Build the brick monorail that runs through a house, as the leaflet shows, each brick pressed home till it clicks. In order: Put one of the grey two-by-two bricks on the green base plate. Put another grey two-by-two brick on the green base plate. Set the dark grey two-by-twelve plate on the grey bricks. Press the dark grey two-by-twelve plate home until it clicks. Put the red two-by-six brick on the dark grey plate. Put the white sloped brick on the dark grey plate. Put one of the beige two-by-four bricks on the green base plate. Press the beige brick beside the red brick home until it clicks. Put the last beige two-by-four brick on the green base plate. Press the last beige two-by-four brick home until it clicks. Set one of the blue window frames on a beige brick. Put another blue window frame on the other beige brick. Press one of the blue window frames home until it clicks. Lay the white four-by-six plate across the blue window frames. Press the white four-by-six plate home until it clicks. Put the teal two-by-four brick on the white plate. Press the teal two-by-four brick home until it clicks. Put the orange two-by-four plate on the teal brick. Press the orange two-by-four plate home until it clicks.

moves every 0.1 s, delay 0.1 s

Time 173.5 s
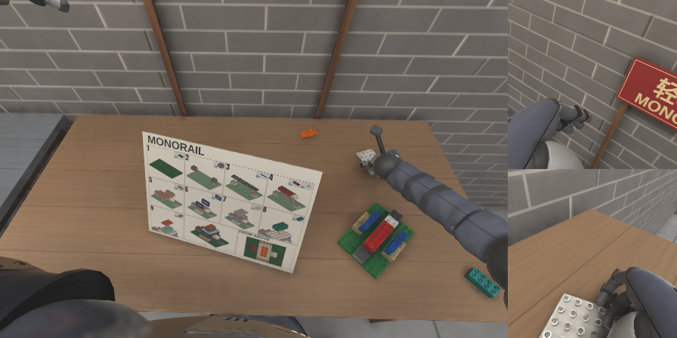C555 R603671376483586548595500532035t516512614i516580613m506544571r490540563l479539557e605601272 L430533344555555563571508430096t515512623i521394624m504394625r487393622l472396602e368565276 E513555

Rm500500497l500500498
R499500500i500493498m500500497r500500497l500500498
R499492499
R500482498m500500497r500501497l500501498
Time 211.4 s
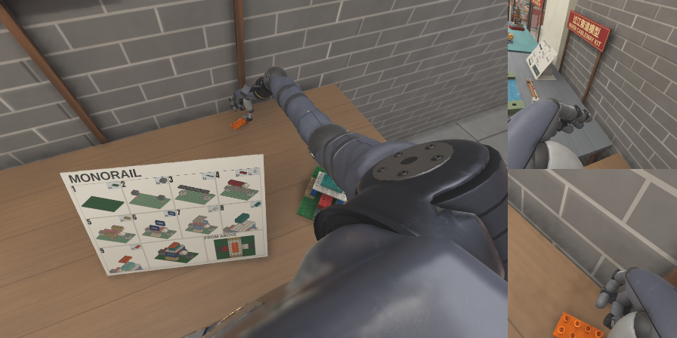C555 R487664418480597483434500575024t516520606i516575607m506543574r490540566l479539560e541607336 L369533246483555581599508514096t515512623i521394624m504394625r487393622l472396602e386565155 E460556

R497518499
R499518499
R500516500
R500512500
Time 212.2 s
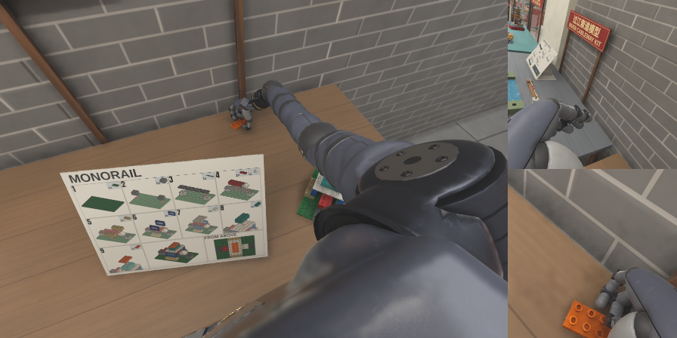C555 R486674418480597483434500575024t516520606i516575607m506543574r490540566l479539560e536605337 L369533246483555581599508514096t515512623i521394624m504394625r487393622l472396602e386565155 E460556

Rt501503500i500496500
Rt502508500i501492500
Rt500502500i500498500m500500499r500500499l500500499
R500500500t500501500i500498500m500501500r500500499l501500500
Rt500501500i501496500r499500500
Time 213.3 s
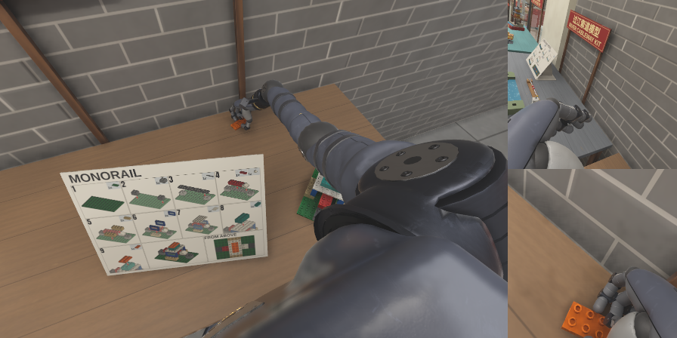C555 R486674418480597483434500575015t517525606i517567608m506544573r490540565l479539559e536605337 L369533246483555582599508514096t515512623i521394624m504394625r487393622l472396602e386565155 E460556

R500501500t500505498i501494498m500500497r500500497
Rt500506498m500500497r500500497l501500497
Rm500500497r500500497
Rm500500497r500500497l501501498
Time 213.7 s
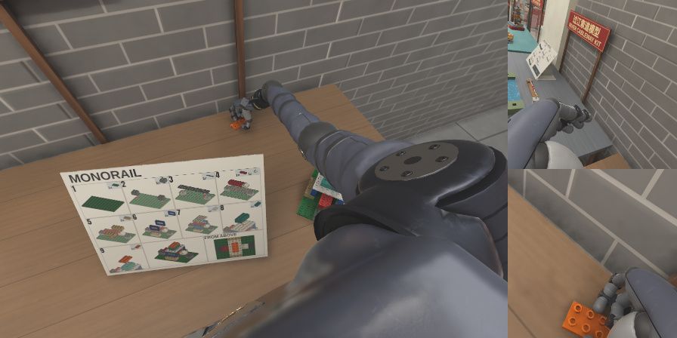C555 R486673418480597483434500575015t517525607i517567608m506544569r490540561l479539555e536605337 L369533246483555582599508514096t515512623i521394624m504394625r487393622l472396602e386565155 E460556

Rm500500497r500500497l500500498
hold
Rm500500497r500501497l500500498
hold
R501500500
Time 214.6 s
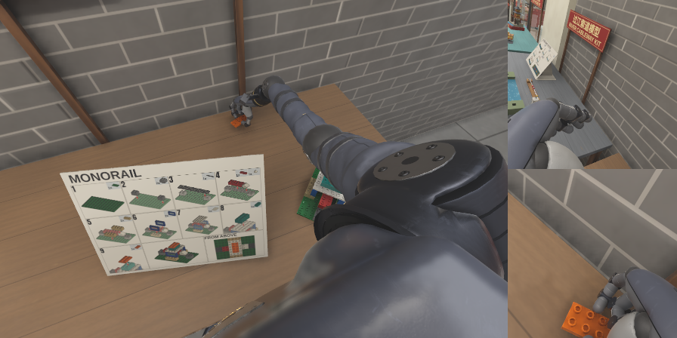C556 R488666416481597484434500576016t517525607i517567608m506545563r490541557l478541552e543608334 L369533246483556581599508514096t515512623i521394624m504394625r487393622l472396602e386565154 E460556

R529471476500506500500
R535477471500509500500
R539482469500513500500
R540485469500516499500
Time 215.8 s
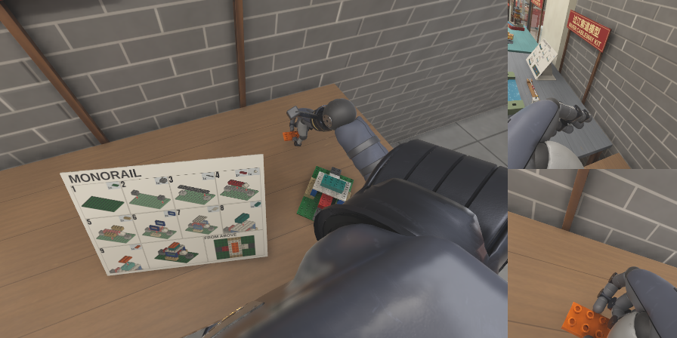C556 R534646375476597499496500600016t517525607i517567608m506545563r490543556l478542551e586620283 L369533246483556581599508514096t515512623i521394624m504394625r487393622l472396602e386565155 E460556

R532491458500517500500
R530491457499516500500
R528493456499516501500
R526495456500516501500e499488444
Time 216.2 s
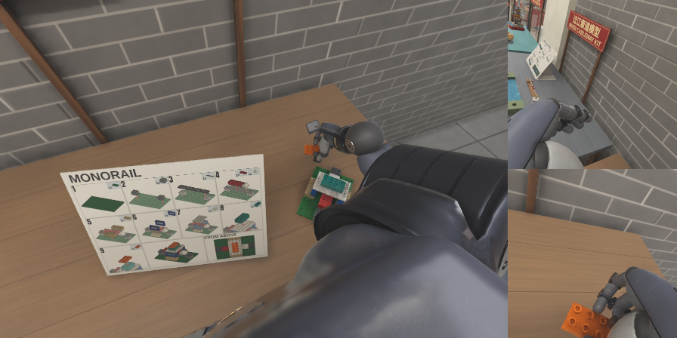C555 R547642356475597506521499598016t517525607i517567608m506545563r490543556l478542551e586620258 L369533246483556581599508514096t515512623i521394624m504394625r487393622l472396602e386565155 E460556

R524499457500516500500e510475448
R520503461499515500500e508473453
R513509474499511501500t500505498e495485465
R507512487500507500500t500503499i501496499m500500501r500500501l500500501e489497479
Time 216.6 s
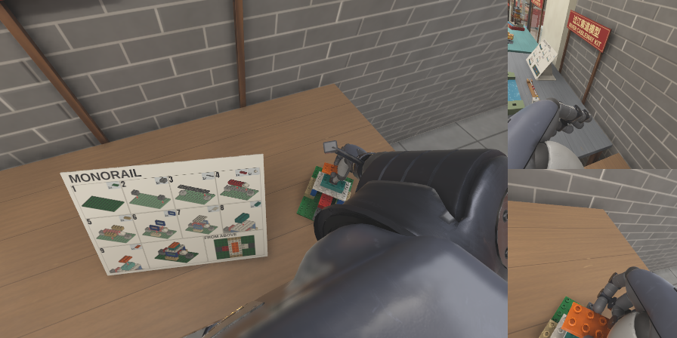C555 R556643340476596511541500591016t517525607i517567608m506545563r490543556l478542551e587611239 L369533246483555582599508514096t515512623i521394624m504394625r487393622l472396602e386565155 E460556

R502509496500504500500i500497499m500500502r500499502
R500504499m500499503r500499503l501499502
Rm500499503l501499502
Rr500500502l501499502
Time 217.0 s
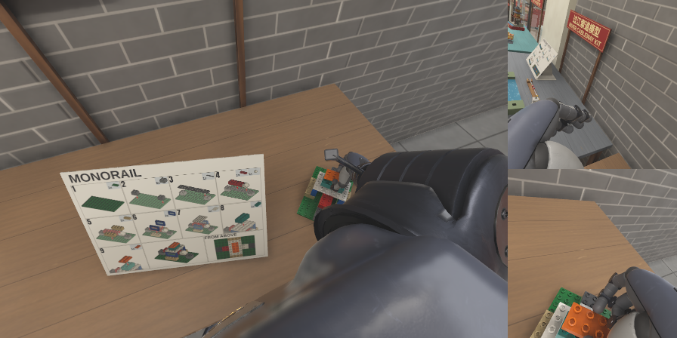C556 R556645339477596512545499590015t517525607i517567608m506544566r490542558l478541553e585611235 L369533246483556581599508514096t515512623i521394624m504394625r487393622l472396602e386565155 E460556

hold
hold
R500501501501499501500
R500503502503499501500
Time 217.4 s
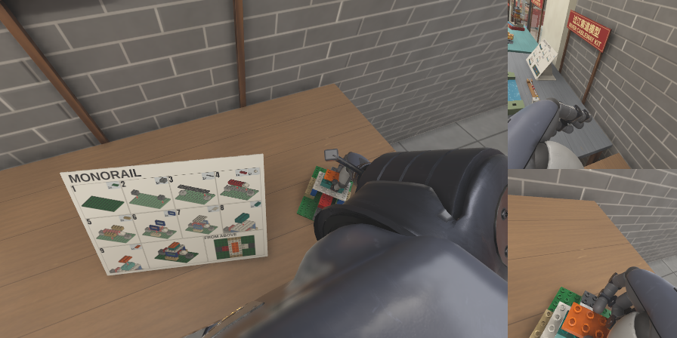C556 R556645339476596513544499590015t517525607i517567608m506544566r490542560l479540554e585610235 L369533246483556581599508514096t515512623i521394624m504394625r487393622l472396602e386565155 E460556

R501505501502500501500
R500507500
R500508500
R500507500
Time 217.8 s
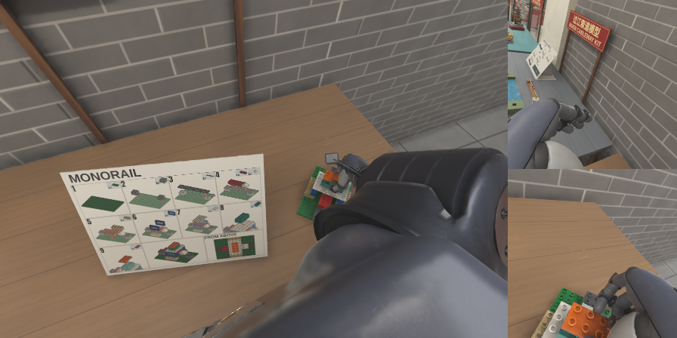C555 R556648340475596514544498590015t517525607i517567608m506544566r490542560l479540554e583611234 L369533246483555582599508514096t515512623i521394624m504394625r487393622l472396602e386565155 E460556

R500505500
R500503500
R500502500
hold
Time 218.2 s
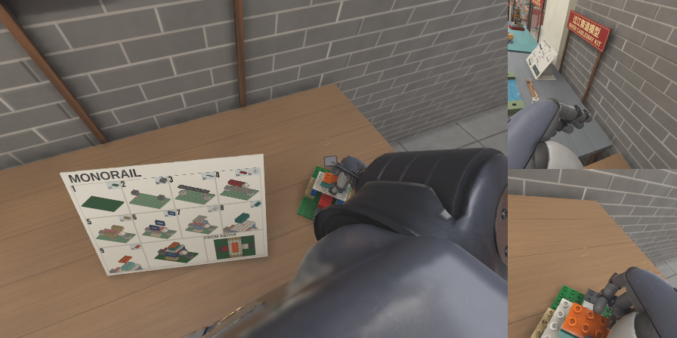C555 R556650340475596514544498590015t517525607i517567608m506544566r490542560l479540554e583611233 L369533246483555582599508514096t515512623i521394624m504394625r487393622l472396602e386565155 E460556

R500501500
hold
R500501500
hold
Ri501496499m500500501l500500501
R501501500
R501502500t500504498i501495498m500500499r500500499l500500499
R500503500m500501498r500500498l500501498
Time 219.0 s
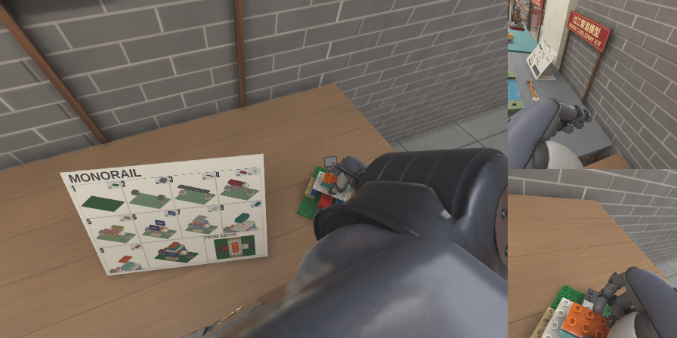C555 R557650340475596514544498590015t517525607i518567608m506544567r490542560l478540554e583611233 L369533246483555582599508514096t515512623i521394624m504394625r487393622l472396602e386565155 E460556

Rt500505498i501494498r500501497
R500503500t500506498m500501498l500501498
Rm500500498
Rm500500498
Rr499500499
hold
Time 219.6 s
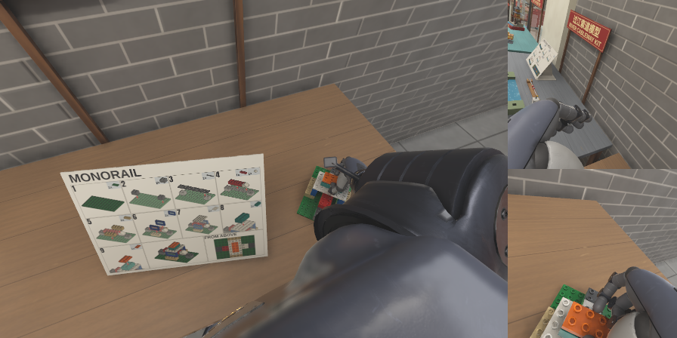C555 R556650340475596515544498590016t518525606i518568608m506545563r490543556l478542551e582611233 L369533246483555582599508514096t515512623i521394624m504394625r487393622l472396602e386565155 E460556

Rt500508498i501491497
R500501500t500515494i502485493m500500501r500500501l501500501
R500499501t500514495i502486494
R500499501t500505498i501495498r501500500l501500500
R500499500t500499500i500501500m500500499r500500499l500500499
Rt500497500i500503500m500500499
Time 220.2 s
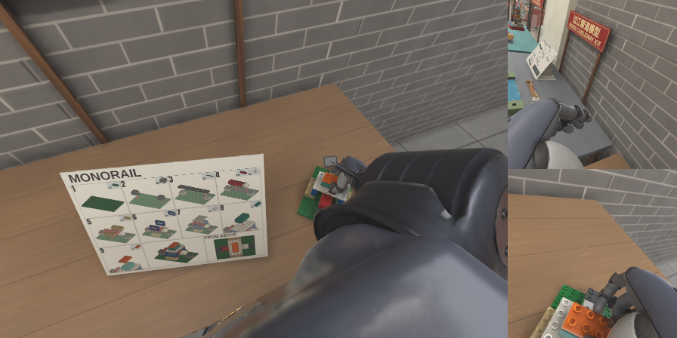C556 R556650339475596514544498590016t517525607i518568608m506545564r490543557l478542552e582611233 L369533246483556581599508514096t515512623i521394624m504394625r487393622l472396602e386565155 E460556

Rt500496501i500504500
Rt500494500i500506500m500499502r500499502l500499501
Ri499505500m500499506l500499503
Rt499498499m500498507r500498506
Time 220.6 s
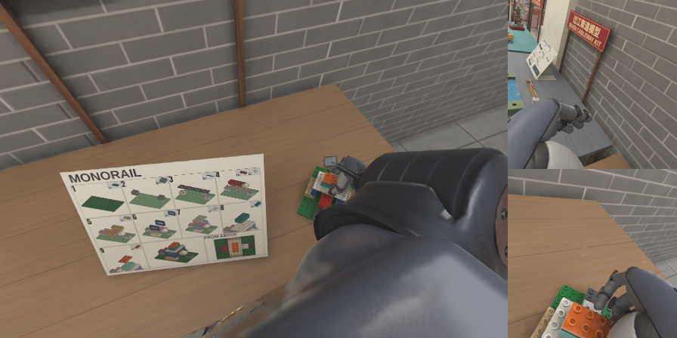C555 R556650339475596514544498590024t517520607i517573608m506544565r490542558l478541552e583611233 L369533246483555582599508514096t515512623i521394624m504394625r487393622l472396602e386565155 E460556

R500499500m500499507r500499504l501499505
R500494500m500500505
R500489501500500499500m500501504r500500502l500500503
R503489507500500495500r500500502l500500502
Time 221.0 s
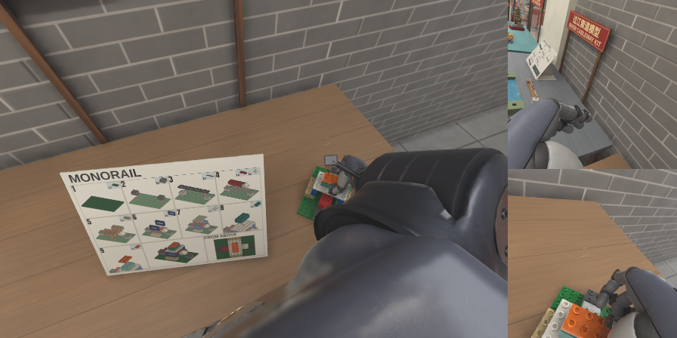C555 R556647340476596514544498590024t516519606i516575608m506543573r490541562l478540557e583611234 L369533246483555582599508514096t515512623i521394624m504394625r487393622l472396602e386565155 E460556

R507491512501501491500r500500502e511503519
R508499514501501491500r500500502e518498522
R507508513500500493500r500500502l501500501e518495519
R504511508r500500502e513495512
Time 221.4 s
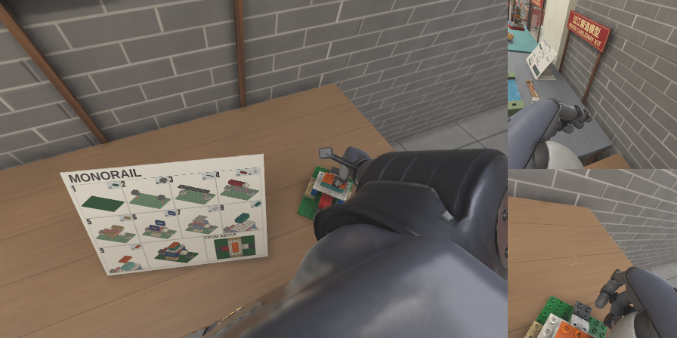C556 R560647345488598515544492589025t516519606i516575608m506544574r490541565l478540559e589611242 L369533246483555582599508514096t515512623i521394624m504394625r487393622l472396602e386565155 E460556

R502510502e508495504
R501509499l500499501e503498499
R501511499t500499501e498501497
R501514499e495502496
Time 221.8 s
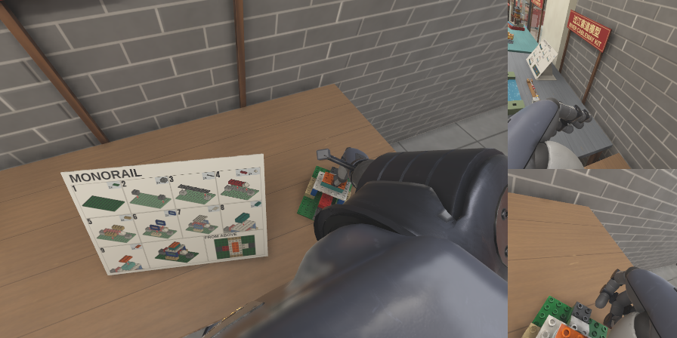C555 R560649346488598515544491589023t518521605i516575608m506544574r490540566l479539560e592610245 L369533246483555582599508514096t515512623i521394624m504394625r487393622l472396602e386565156 E460556

R502517500e494502494
R502519500t499497502e494503494
R502521499t497496502e493504493
R502522499e492504493
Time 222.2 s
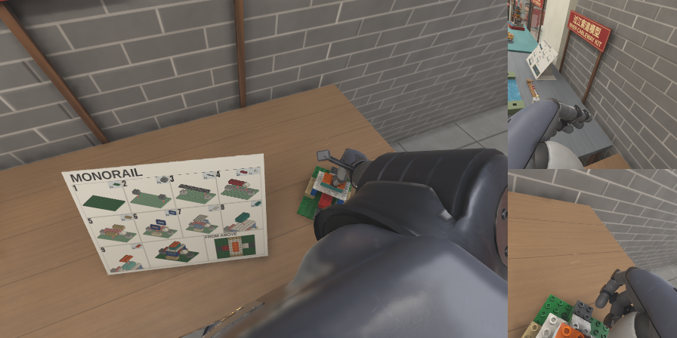C555 R560650347487598515543492590021t519523605i516575608m506544574r490540566l478539560e592610245 L369533246483555582599508514096t515512623i521394624m504394625r487393622l472396602e386566156 E460556

R502520500t496494503e492504492
R502513501t495492504e493504493
R502505501e494503495
R501497502t495492503
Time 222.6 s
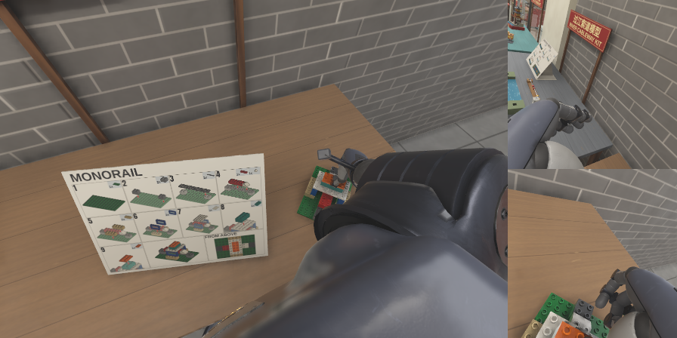C555 R560649346487598513543494590023t518521606i516575608m506544574r490540566l478539560e593609245 L369533246483555582599508514096t515512623i521394624m504394625r487393622l472396602e386565155 E460556

R501491501t495492502e492504495
R500491500t496495501e492504495
Rt501502499e496502497
Rt503505499
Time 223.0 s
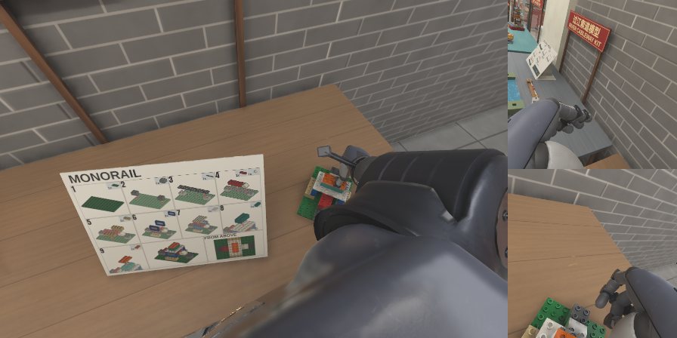C555 R560647346488598515544492589030t513515608i516575608m506544574r490540566l478539560e591611244 L369533246483555582599508515096t515512623i521394624m504394625r487393622l472396602e386565155 E460556

hold
Rt502502499
hold
R501495500t499493505i499507505
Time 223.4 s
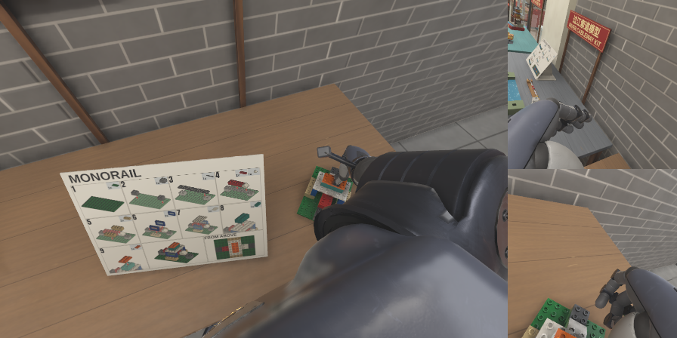C556 R560647346488598515544492590025t517519607i516575608m506544574r490540566l478539560e590611243 L369533246483556581599508514096t515512623i521394624m504394625r487393622l472396602e386565155 E460556

R502486502500501499500
R509482511499502497500i499506504
R521485524496505493500
R531484525496505493500e517497536
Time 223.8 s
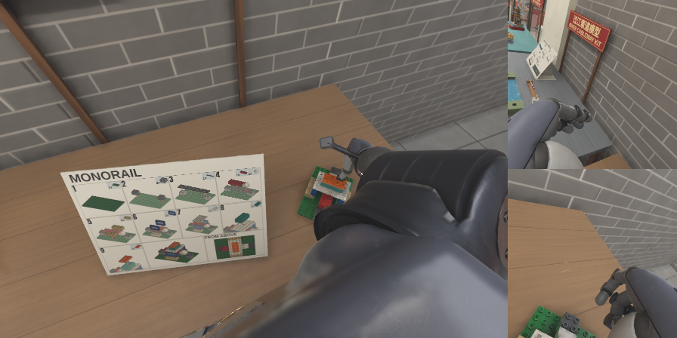C555 R565640351494599513547491588036t515512612i515582613m506544574r490540566l478539560e594612253 L369533246483555582599508514096t515512623i521394624m504394625r487393622l472396602e386565155 E460556

R537478515
R534479494501499502500
R522485471504496506500e494485450
R512491463504495506500e480491442
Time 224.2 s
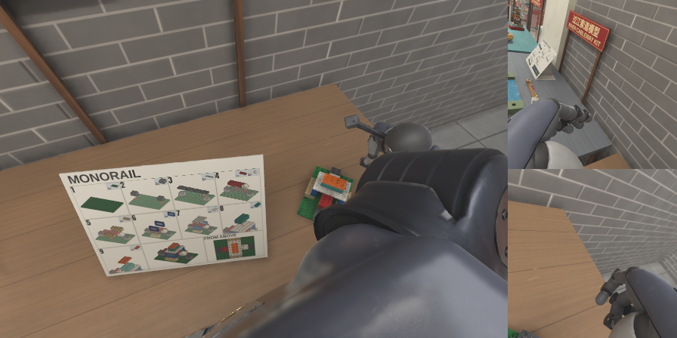C556 R578632349492599513546492588036t515512612i515582613m506544574r490540566l478539560e597605246 L369533246483556581599509514096t515512623i521394624m504394625r487393622l472396602e385565154 E460556

R504496470503497504500
R500501483
R501503494
hold
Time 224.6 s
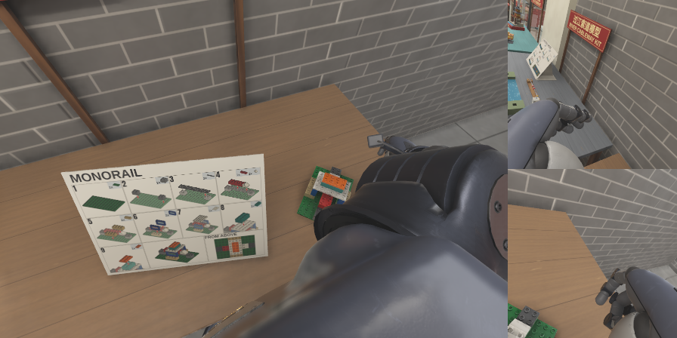C555 R580632340488598516544491589036t515512612i515582613m506544574r490540566l478539560e592603233 L369533246483556581599508514096t515512623i521394624m504394625r487393622l472396602e386565155 E460556

hold
hold
hold
hold
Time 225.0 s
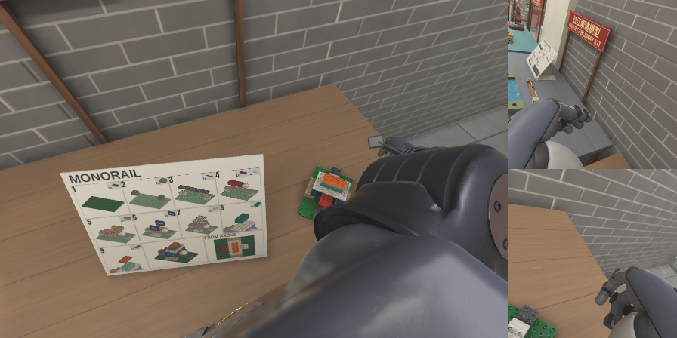C555 R580632340488598516544491589036t515512612i515582613m506544574r490540566l478539560e592603233 L369533246483555582599508514096t515512623i521394624m504394625r487393622l472396602e386565155 E460556

hold
hold
R500500500
hold
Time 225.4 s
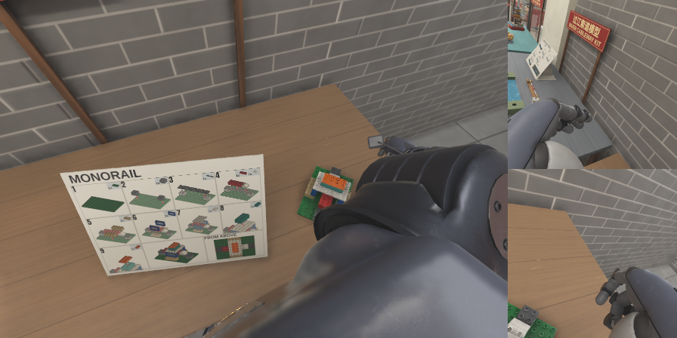C555 R579632340488598516544491589036t515512612i515582613m506544574r490540566l478539560e592603233 L369533246483555581599508514096t515512623i521394624m504394625r487393622l472396602e386565155 E460556

hold
hold
hold
hold
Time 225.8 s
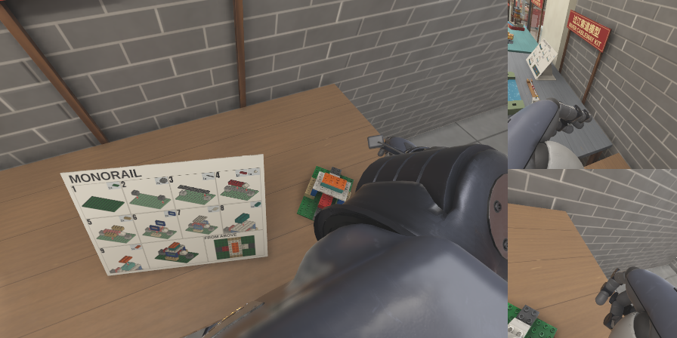C555 R579632340488598516544491589036t515512612i515582613m506544574r490540566l478539560e592603233 L369533246483556581599508514096t515512623i521394624m504394625r487393622l472396602e386565155 E460556

hold
hold
hold
hold
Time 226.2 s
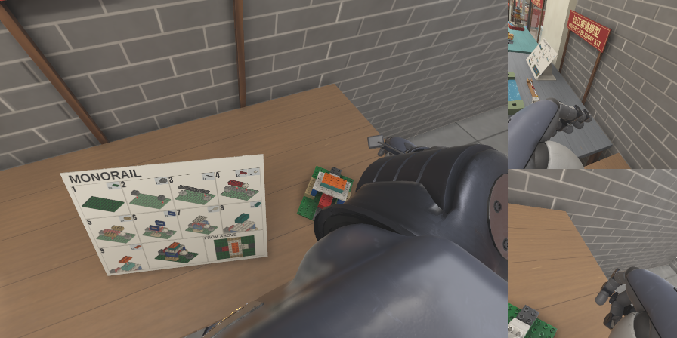C555 R579632340488598516544491589036t515512612i515582613m506544574r490540566l478539560e592603233 L369533246483555582599508514096t515512623i521394624m504394625r487393622l472396602e386565155 E460556

done
